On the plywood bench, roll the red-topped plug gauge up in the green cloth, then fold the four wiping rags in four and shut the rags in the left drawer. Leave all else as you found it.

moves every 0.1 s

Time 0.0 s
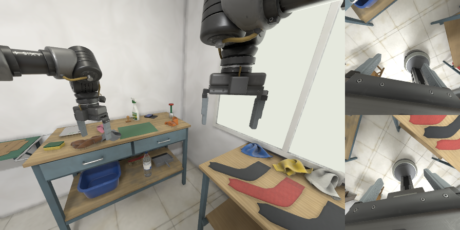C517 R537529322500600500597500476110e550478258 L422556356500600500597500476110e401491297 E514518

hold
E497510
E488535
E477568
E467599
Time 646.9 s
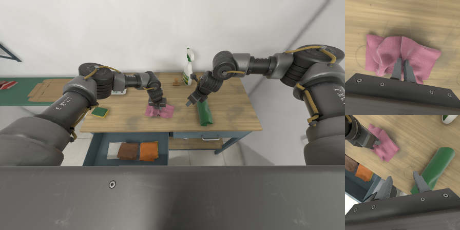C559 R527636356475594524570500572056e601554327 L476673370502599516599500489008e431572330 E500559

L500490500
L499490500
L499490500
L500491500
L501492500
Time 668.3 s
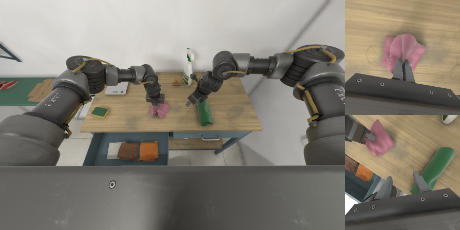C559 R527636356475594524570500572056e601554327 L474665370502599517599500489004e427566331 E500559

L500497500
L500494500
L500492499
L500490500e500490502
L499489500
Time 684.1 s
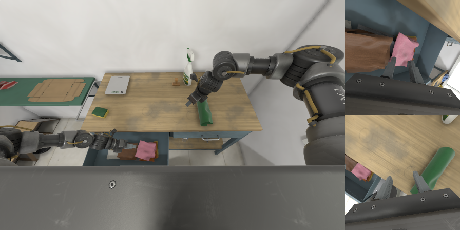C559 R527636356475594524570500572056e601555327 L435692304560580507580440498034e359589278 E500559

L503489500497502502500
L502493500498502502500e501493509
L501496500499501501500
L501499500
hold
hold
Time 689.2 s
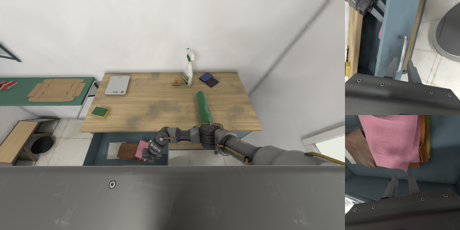C559 R458704286462591482592539502027e544620297 L425695247525565572501574433026e367608212 E500559

hold
hold
R500501500
R500502500
R500504500
R501506500
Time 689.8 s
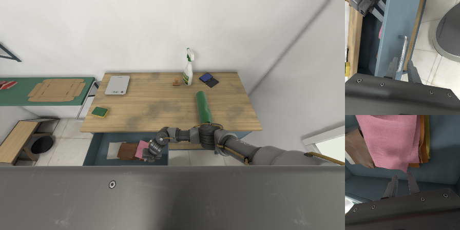C559 R458705286462591482592539502027e543620297 L425695247525565572501574433026e367608212 E500559

R501508501
R501509501
R500509500
R500508499
R500507500
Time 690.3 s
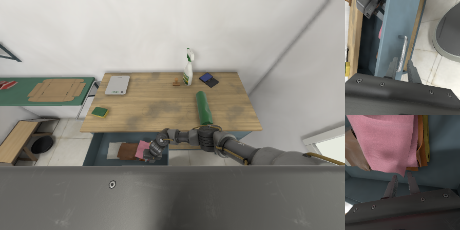C559 R459709286462591482592539502027e542621295 L425695247525565572501574433026e367608212 E500559

R500506500
R500505500
R500504500
R500503500
R500502500
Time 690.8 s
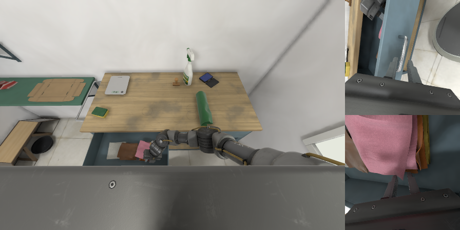C559 R458711286462591482592539502027e541621294 L425695247525565572501574433026e367608212 E500559

hold
hold
hold
R500500500500500500495
R499500500500500500491
R498499500
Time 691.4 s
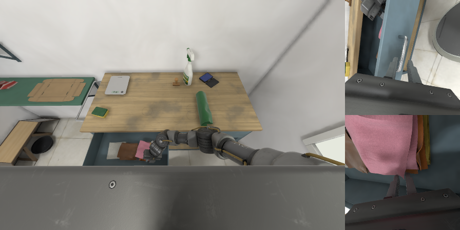C559 R458712286462591482592539502018e541621294 L425695247525565572501574433026e367608212 E500559

R498498500500500500496
R498498500e497497503
R498499500500500500493
R496499500500500500493
R496498500500500500495
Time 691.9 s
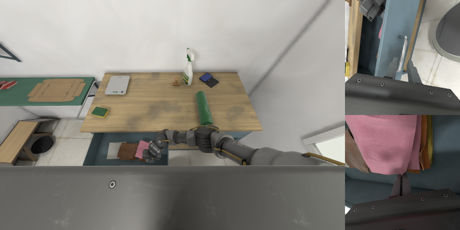C559 R457711286462591482592539502002e539620295 L425695247525565572501574433026e367608212 E500559

hold
R499499500
hold
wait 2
R501500500
R502499500501500499500
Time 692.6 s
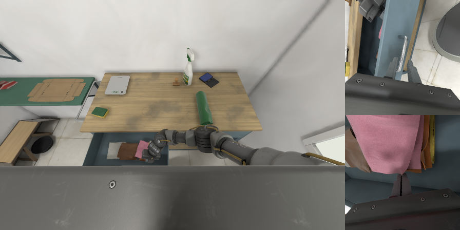C559 R456711286462591482592539502002e539620295 L425695247525565572501574433026e367608212 E500559

R503498501501500497500
R503496502501500496500
R504496503502500496500
R506497503502499495500
R507498504503499495500
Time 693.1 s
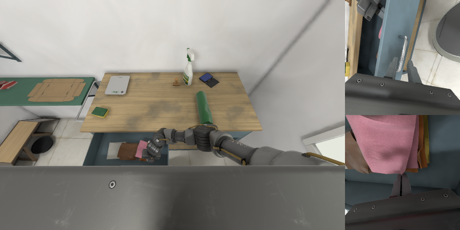C559 R459709287469594484595532503002e538619296 L425695247525565572501574433026e367608212 E500559

R507499504504499495500
R507500503504498496500
R506500503504498497500
R506500503503499497500
R506500502503500498500
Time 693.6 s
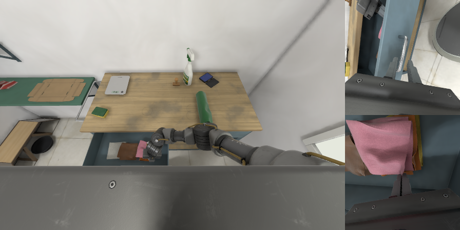C559 R461709289474596490596527507002e537618297 L425695247525565572501574433026e367608212 E500559

R504500502502500498500
R503500501
hold
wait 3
R501500500
R501500501501499499500
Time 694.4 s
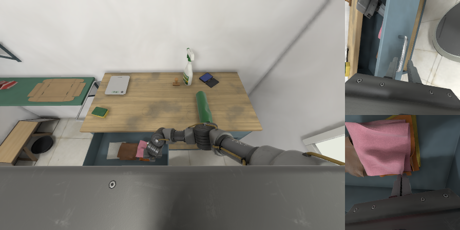C559 R463709290476597491597525508002e537618297 L425695247525565572501574433026e367608212 E500559

R502500502502499498500
R503500502502499498510
R503500502501500499507
R503500501500500499513
R502499500
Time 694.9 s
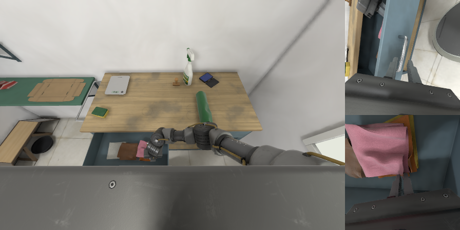C559 R464709290479597493597522509008e537618297 L425695247525565572501574433026e367608212 E500559

R502498500500500500500
R502496500
R502494500
R501492500
R501490500500500500509
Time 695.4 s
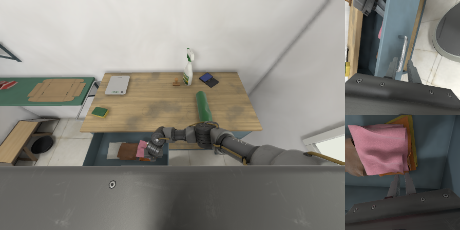C559 R465707290478597493597522509015e538617298 L425695247525565572501574433026e367608212 E500559

R501486501
R500482502500501501505
R500481502501501502500e510501502
R500480503501501503506e512505499
R501478504501500503500
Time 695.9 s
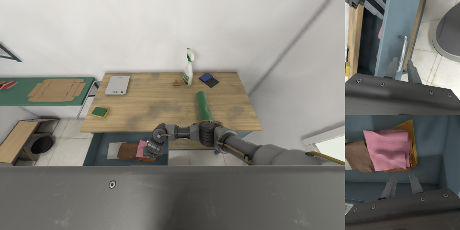C559 R465697292475597494596525508035e543617300 L425695247525565572501574433026e367608212 E500559

R502476506501500503505
R506474508502501503500
R510475509502501504505
R511477509501500504500
R511482508501500503500
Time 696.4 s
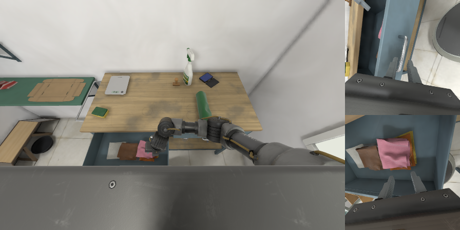C559 R468686295470595497595531508045e551616304 L425695247525565572501574433026e367608212 E500559

R508487506
R505492503500500501500
R502496502
hold
R500499500
hold
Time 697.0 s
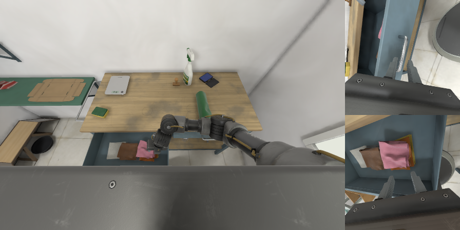C559 R470682297468595497594532508045e554615305 L425695247525565572501574433026e367608212 E500559

hold
hold
R502497501501499500500
R506494503501497501500 L501500501
R512489506502495501500 L501501502
R517484509502493501507 L501502502
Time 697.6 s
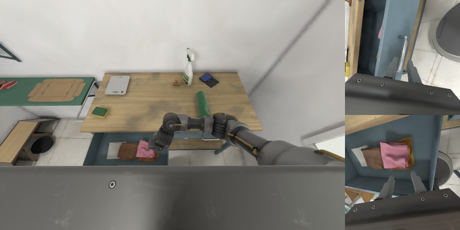C559 R473679299467594498594533513045e557614307 L425695247525565572501574433026e367608213 E500559

R522479512503490501500 L501503503
R526476514503488502500e525480519 L502504504
R528475516503488502500e528472524 L502504505
R529476517504488501506e528469523 L502505505
R529477517505489499500e525468521 L502505505
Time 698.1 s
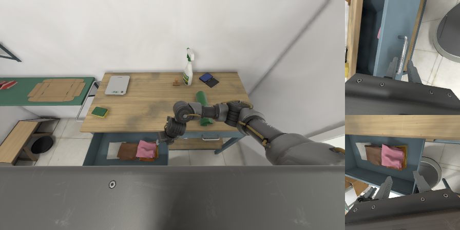C559 R486667306465594497588533533058e569603316 L425697249525565572501574433026e368609213 E500559

R529478519506490498500e522464521 L503506505
R529480520506491497500e521462520 L502506506
R530480521506491497505e521461518 L502506507
R531480521506491497500e522465513 L502506507
R531480521506491497500e524471508 L503506507
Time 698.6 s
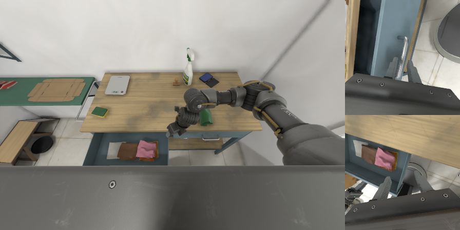C559 R502656316470595503583525550063e581585325 L427700253525565572501574433026e369611215 E500559

R529481519506492497500e524476505 L503505507
R527482518506493498507e523478503 L503505506
R524484515505494498500e521476503 L502505505
R522485513505494499500e519474502 L501504504
R520485513505494499500e519476501 L501503504
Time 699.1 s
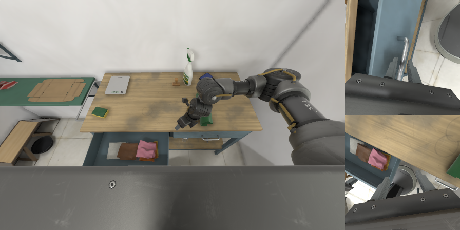C559 R513649324472596508577518561070e592573327 L428703255525565572501574433026e370613216 E500559

R520486512505495499500e519481499 L501503504
R520486512505495499500 L501503504
R520486511505495499500 L501504503
R518487510505495499500 L501503503
R515489508504496499500 L501502502
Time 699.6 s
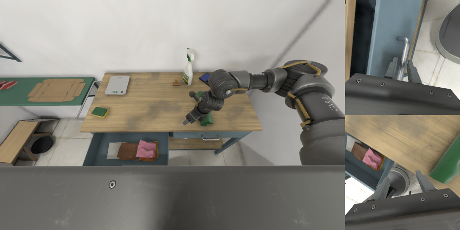C559 R523641329472595514571511569070e601565326 L428704257525565572501574433026e371614217 E500559

R510493506 L501501501
R506495503502499500500 L501501501500501500500
R503498501501499500500
R501499500 L500500500
hold
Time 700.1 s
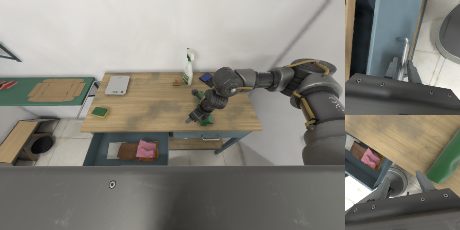C559 R526639331472595516569509571070e605563324 L428704258526565572501574433026e371614218 E500559

hold
L500500500500500500474
hold
hold
hold
hold
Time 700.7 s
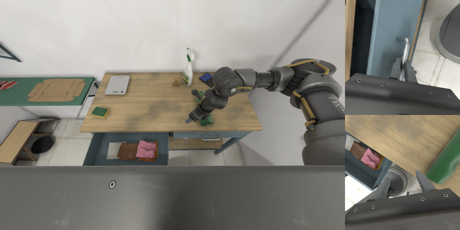C559 R526639331472595516569509571070e605563325 L428704258525565572500574433011e371614218 E500559

hold
R500500500
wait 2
L500500500
L500500502
L500500505
L500500509
L500500514
L500500518
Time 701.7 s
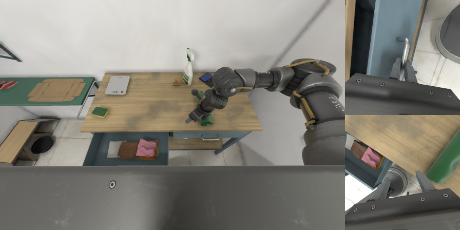C559 R526639331472595516569509571070e605563325 L428704261525565571500574433011e371614219 E500559

L500500521
L500500524
L500500526
L500501529
L500501529
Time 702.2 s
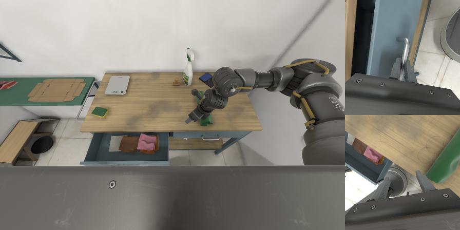C559 R526639331472595516569508571070e605563325 L428704273525565571500574433011e369614225 E500559

L500501529
L500501529
L500501529
L500501529
L500501528
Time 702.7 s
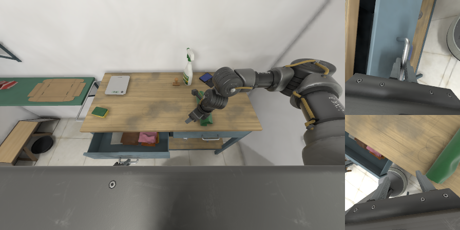C559 R526639331472595516569509571070e605563325 L428704286526565571500574433011e368614232 E500559

L500501529
L500501529
L500501528
L500501528
L500501529
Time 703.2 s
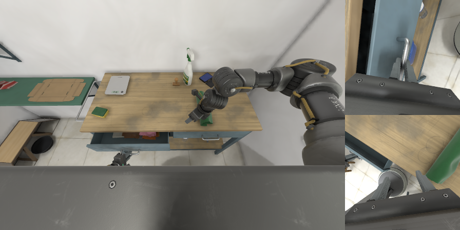C559 R526639331472595516569508571070e605563325 L428704299526565571500574433011e368614238 E500559

L500501529
L500501528
L500501526
L500501524
L500501522
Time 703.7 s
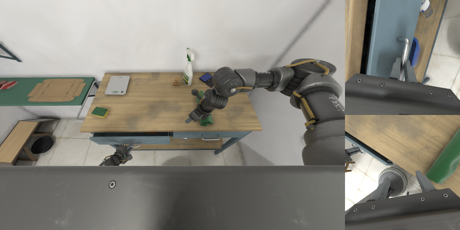C559 R526639331472595516569509571070e605563325 L428704312526565571500574433011e368615245 E500559

L500501518
L501501515
L501501511
L501501508
L501501505
